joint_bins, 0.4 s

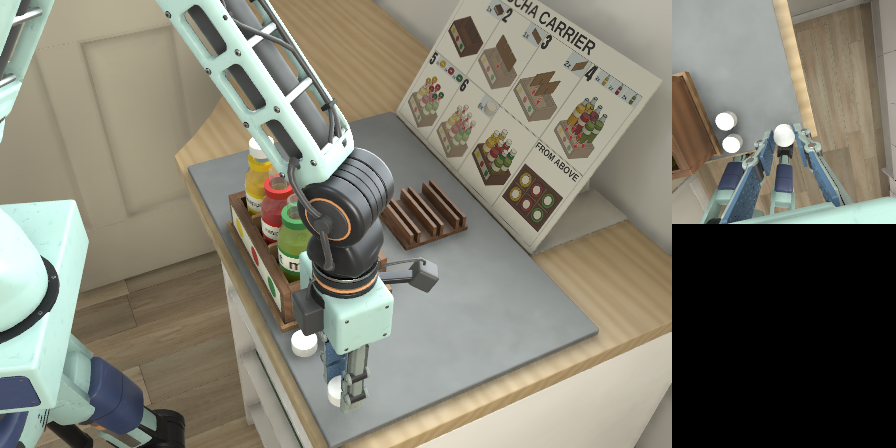R joints -13 26 -33 121 23 38 -54, 421 -107 69, 0 0 -100, 32 -95 0, 33. Torso joints 400. Base. Camera 355 -557 738, 9 73 -68, 99 -12 0

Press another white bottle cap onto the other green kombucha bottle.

87 83 112 122 86 169 184 38 128 128 128 128
